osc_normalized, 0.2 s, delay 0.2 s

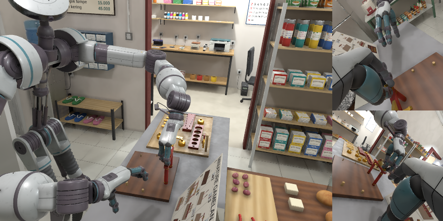R 615 -354 994, 22 43 -87, 37 79 48, 119, tips 21 -14 152, 30 130 154, 6 130 154. L 693 -138 1010, 1 -1 -100, -5 100 -1, 2, tips 20 -47 152, 33 -64 152, 9 -74 154. Base. Camera 909 -969 1620, -24 88 -41, 96 28 4

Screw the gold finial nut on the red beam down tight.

[0.000, 0.000, 0.000, 0.000, 0.000, 0.000, -1.00, 0.000, 0.000, 0.000, 0.000, 0.000, 0.000, 0.000, 0.000, 0.000, 0.004, -0.002, 0.000, 0.006, -0.007, -0.428, 1.00, 0.000, 0.000, 0.000, 0.000, 0.000, 0.000, 0.000, 0.000, 0.000, 0.000, 0.000, 0.000]
